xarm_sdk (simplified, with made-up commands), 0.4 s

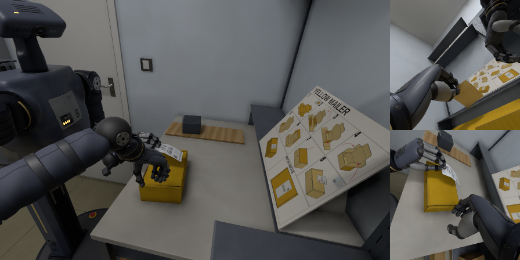R 470 -196 159, -5 -7 -100, 57 82 -9, 30, tips 15 24 124, 21 69 125, 4 69 126, -13 70 122, -27 72 109. L 452 -11 158, 100 0 -9, -9 0 -100, 0, tips 15 -42 124, 21 -54 125, 4 -53 125, -13 -51 121, -27 -50 109. Base. Camera 617 -618 564, -3 88 -47, 100 5 4
right.set_servo_cartesian([469.7, -196.0, 159.3, -175.1, 0.1, 144.9])
right.set_gripper_position(264)
right.move_thumb(14.8, 24.3, 124.1)
right.move_index(20.9, 69.3, 125.5)
right.move_middle(4.1, 69.0, 125.5)
right.move_ring(-12.6, 70.2, 121.6)
right.move_little(-27.4, 72.0, 109.4)
left.set_servo_cartesian([452.3, -11.5, 157.5, -95.0, 0.0, -89.7])
left.set_gripper_position(0)
left.move_thumb(14.8, -42.4, 124.0)
left.move_index(20.9, -54.2, 124.8)
left.move_middle(3.9, -52.5, 125.0)
left.move_ring(-12.5, -50.6, 120.9)
left.move_little(-27.2, -50.1, 109.1)
base.move(0.0, 0.0, 0.0)

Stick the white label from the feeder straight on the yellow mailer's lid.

right.set_servo_cartesian([469.7, -195.8, 159.4, -175.1, 0.1, 144.9])
right.set_gripper_position(260)
right.move_thumb(14.8, 24.5, 124.5)
right.move_index(20.8, 68.7, 125.7)
right.move_middle(4.1, 69.8, 124.9)
right.move_ring(-12.6, 70.1, 121.7)
right.move_little(-27.5, 72.3, 109.4)
left.set_servo_cartesian([446.0, -44.0, 135.8, -95.0, 0.0, -90.1])
left.move_thumb(14.9, -50.7, 121.1)
left.move_index(20.5, -48.1, 122.4)
left.move_middle(4.5, -47.7, 122.4)
left.move_ring(-12.5, -50.4, 120.8)
left.move_little(-27.3, -50.1, 109.1)
base.move(-0.1, 0.0, 0.0)
